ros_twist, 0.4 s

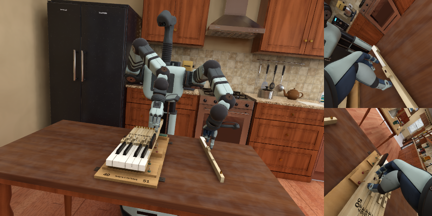R 559 53 127, -3 0 -100, 100 1 -3, 19, tips 13 17 104, 13 60 105, 6 36 59, -8 30 54. L 475 298 58, 0 0 -100, 99 14 0, 43, tips 12 -1 104, 13 -77 105, 6 -36 62, -8 -34 55. Base. Camera 1372 159 410, -97 -11 -23, -14 99 10

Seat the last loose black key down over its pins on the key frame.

right_twist: {linear: {x: 0.002, y: 0.000, z: -0.015}, angular: {x: -0.01, y: 0.07, z: 0.00}}
right_gripper: {position: 0.004}
right_thumb: {thumb_x: 0.000, thumb_y: 0.000, thumb_z: 0.000}
right_index: {index_x: 0.000, index_y: 0.000, index_z: 0.000}
right_middle: {middle_x: 0.000, middle_y: 0.000, middle_z: 0.000}
right_ring: {ring_x: 0.000, ring_y: 0.000, ring_z: 0.000}
left_twist: {linear: {x: 0.000, y: 0.000, z: 0.000}, angular: {x: 0.00, y: 0.00, z: 0.00}}
left_gripper: {position: 0.043}
left_thumb: {thumb_x: 0.000, thumb_y: 0.000, thumb_z: 0.000}
left_index: {index_x: 0.000, index_y: 0.000, index_z: 0.000}
left_middle: {middle_x: 0.000, middle_y: 0.000, middle_z: 0.000}
left_ring: {ring_x: 0.000, ring_y: 0.000, ring_z: 0.000}
cmd_vel: {linear: {x: 0.000, y: 0.000}, angular: {z: 0.000}}
